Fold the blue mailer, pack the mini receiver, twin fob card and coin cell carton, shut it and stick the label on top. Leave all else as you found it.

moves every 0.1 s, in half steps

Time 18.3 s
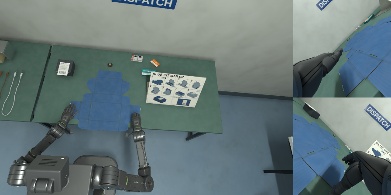C568 R517844336497595531490469595081t513490603i518589604m503590605r489590602l476588586e535814227 L403844340505595530483531406025t550415564i522382585m503371586r485379583l468399575e344826252

Rt509506502i500504498m500501500 Lr500498498l499500499
Rt536527499i502513494m500509498r500505498l500501499 Lt498499500
Rt550553486i503524485m500519495r499510496l497505497 Ll499497496
Rt539572469i504526481m500529488r497523488l493511491 Lt500499500
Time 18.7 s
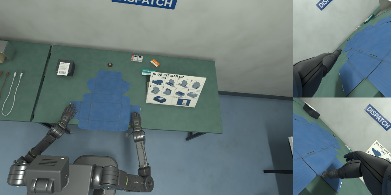C568 R517844336497595531490469595075t546512603i519600599m503599604r489594600l476588586e535814227 L403844340505595530483531406024t547413563i523382585m503371586r485378582l467401576e344826252

Rt502574460i503520483m500527486r496525484l492512489
Rt487549471i502511489m500516490r497516488l493511489
Rt483525485m500509492r499508493 Lt497499500
Rt492509493i501503496m500505494r499505495 Lt499500500
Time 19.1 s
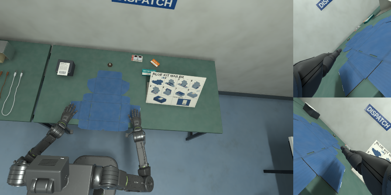C568 R517844336497595531490469595025t551584564i522618585m503626589r486619585l468601575e535814227 L403844340505595530483531406024t547413563i523382585m503371586r485378582l467399574e344826252

Rt494504498 Lt495498500
R498516494l499502497 L498516494t500499500
R498536492 L498536488
R498556492 L498556488t499500500
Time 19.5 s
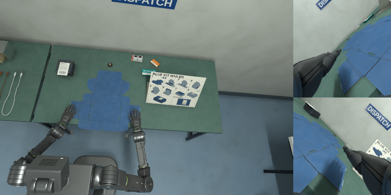C568 R517847335497595531490469595024t547587563i522618584m503629585r485622582l467601574e534815227 L402847339505595530483531406023t546413562i523382585m503371586r485378582l467398574e344826251

R498562494 L498564490t499499500
R500550496 L498550494502498500500t501500500
L500530496
R498512498
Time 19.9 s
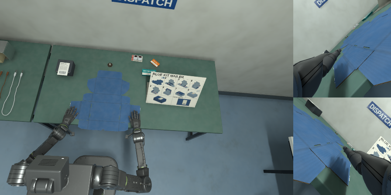C568 R517855335497595531490469595024t546587563i522618584m503629585r485622582l467601574e532816226 L402855338505595531484531406023t547413562i523382585m503371586r485378582l467398573e345827247

L500504498500500500500t501501500l500501500
Lt499500500
Lt499500500
R500504498 L498506498t500499500l500497496
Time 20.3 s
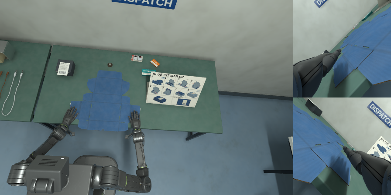C568 R517855335497595531490469595024t546587563i522618584m503629585r485622582l467601574e532817226 L402855338505595531484531406023t546413562i523382584m503371586r485378582l467401576e346827247

R500522500 L498524500
R500542502 L500542502
R500554504500498500500 L500554504
R500558504 L500556502l499498497
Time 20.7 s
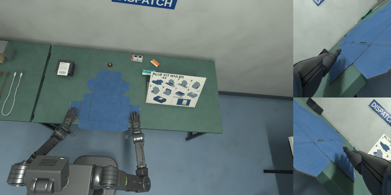C568 R517861335497595530490469595024t546587563i522618584m503629585r485622582l467601574e531818227 L402861339505595531484531406023t547412562i523382584m503371586r485378582l467399574e347828246

R500550502 L500550500i500498497
R498538500 L500540498
R498522498
hold
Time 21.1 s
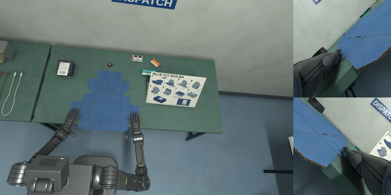C568 R517868336496595531489469594024t546587563i522619583m503629585r485622582l467601574e530819228 L402868339505595531484531406024t547412562i522381583m503371585r485378582l467399574e349829245

hold
Ri500501498m501499501 Li500499498
Ri500501498 Li500499498m501501501
Ri500501497m501499502 Li500499498
R500502500i501501497 L498504500i500499497
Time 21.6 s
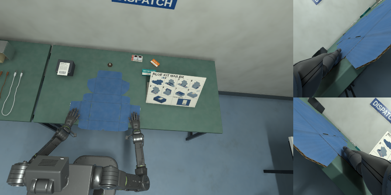C568 R517868336496595531489469594025t546587563i522620582m503629585r485622582l467601574e530819228 L402868339505595531484532407024t547412562i522380582m504371585r485378582l467399574e349829244

R498504500i501501497 Li500499497
R488502494i501501497 L486504495i500499497
R471502487i501501497m501500500 L471502487i500499497r500500499
R453502478i501501497 L453502478i500500497m500502502e457480482
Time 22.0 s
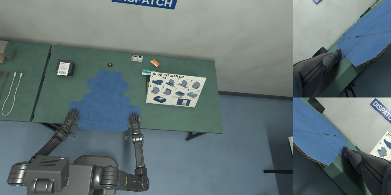C568 R516868335496595531489468594025t546587563i522620582m503630585r485622582l467602574e528820227 L402868339505595532484532407025t547412562i523379581m504370584r485378581l467399574e348828244

R439502470i501501496 L439502470i500499497r500501500e445472474
R429500465i501501496r501499500 L427502465i500500498m500503503r500501501
R421500463r501499500 L420502461i500500499
R416500459i500499501m500498502r501500500 L414500459i500502503m499503504
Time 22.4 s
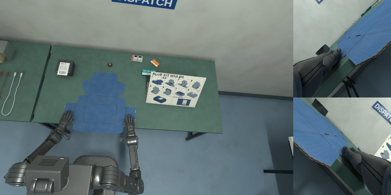C568 R505868330497595531489469594026t546587563i523621578m504631584r485622581l467602574e520824222 L391868333505595531484532407025t547412562i523379579m505370584r485378581l467398574e339823239

R412500459i500501500r501499501 L412500459
R412500459i500501501m500497503r500500501 L412500459m498503504l500501500
R414500459i500499502m500496504r500499501 L414502459i499501502m498504504
R418500461m501496505 L418502461r499500500
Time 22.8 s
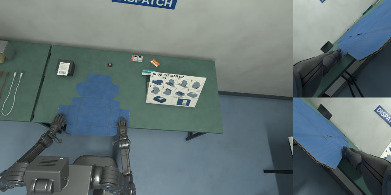C568 R491869324497595531489469594026t546587563i523622579m503630584r485623581l467602573e508827215 L377868327505595531484532407025t547412562i523380581m505370585r485378581l467400575e329816231

R423500463 L423502463m498504504r499500501l499497496
R431502469m501496505r500499501 L431502467i499500501m498504504r500500501
R441502472l500500499e461500477 L439502472m498504505
R459502482i500499501m501496504e481498487 L457502482
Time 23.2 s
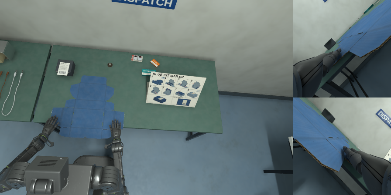C568 R480868318497595531489468594025t546587563i523621581m503629585r485622581l467602573e498828210 L365868321506595532484532407025t547412562i522379581m504371585r485378581l467399574e323808226

R478502489e496498494 L476502489l500498497
Ri500500501m501496504l500500499e500500498 Lr500499499
Ri500499501 Lr500501501
Ri499500500l500501499 L498502500498498500500i501500500m498505505r499500500
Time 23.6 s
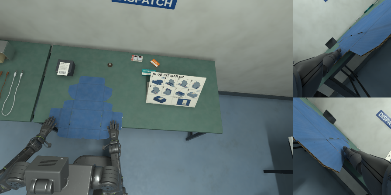C568 R477868317497595531489468594025t546587563i523620582m504629585r485622582l467600576e497828209 L362868320505595532483532407025t547412562i522379581m504370585r485378581l467399574e322806224

Rl499503496 Lr500501501
R500498500l499504495 L500496500
R500486500l499503496 L500480500m498505506r500501500
R508470504494498498500l500502497 L512470492498502500500i500499499
R525452515482492497500i501500500 L541472476498510500500
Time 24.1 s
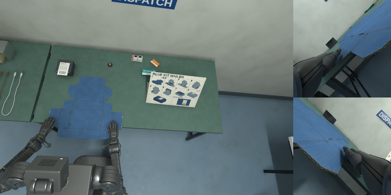C568 R477866317497595530489469595024t546587563i522620581m504626588r485621582l467602573e497828209 L362866320505595531484532407023t547412562i523379581m502374589r485379582l467399574e321805224

R541440524470486495500m500501499 L571482461498518500500m501499498e496494496
R551434532462482493500m499503497 L592490451500522500500m502497496e506504494
R553438538464478493500 L600496446500526500500m502496495e512510494
R552454546474470495500 L604496446500526500500m501497497e516516493
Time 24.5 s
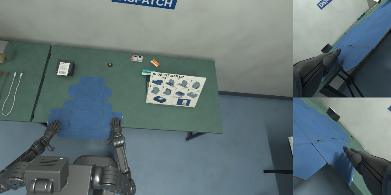C568 R484857321498599513480487597024t546587563i523620581m504628586r485621582l467602574e511828223 L375864313508595530474531409024t547412562i523378580m504373587r485379581l467398574e321805223

R550470554486462497500 L602496446500526498500
R550480560494456498500 L602496446500526498500
R550486564500454500500 L590502453500524498500
R551486566500454502500 L563516468
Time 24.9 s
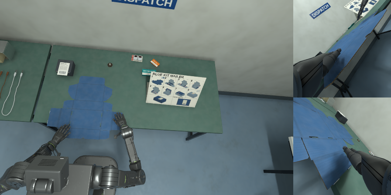C568 R492853330498600506458494591025t546587563i523620581m503628586r485621582l467602574e525823238 L391864305512595529461531413025t547412562i523378580m504371585r485379581l467398574e325809222

R549488568500454502500 L531528483
R547488572502454502500 L512530492
R545488574502454500500 L502526498500502500500
R543488576502454500500 L500522498
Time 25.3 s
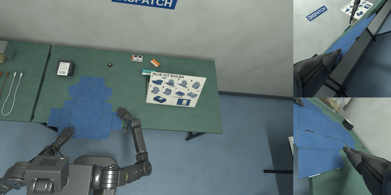C568 R499852342496600505436494576025t546587563i523620581m503628586r485621582l467602574e533816252 L396868303514595528458531415026t547412562i523378580m504371585r485379581l467398574e328811221

R537492577504458504500 L500520498
R527506577513464514500 Lr500501501
R515522579519472523500 Li500501501r500501501
R507534582523478531500 Lm500503504
